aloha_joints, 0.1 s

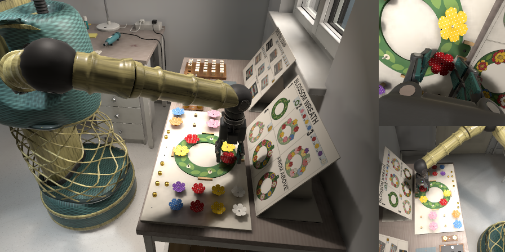R joints 120 36 45 86 -62 -68 -61, 847 -267 55, -1 0 -100, 99 12 -1, 56. Torso joints 445. Camera 856 -939 694, -17 77 -61, 98 22 0
[2.093, 0.621, 0.787, 1.508, -1.082, -1.185, -1.073, 0.50, 0.445]

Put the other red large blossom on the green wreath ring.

[2.089, 0.619, 0.785, 1.506, -1.082, -1.180, -1.070, 0.49, 0.445]
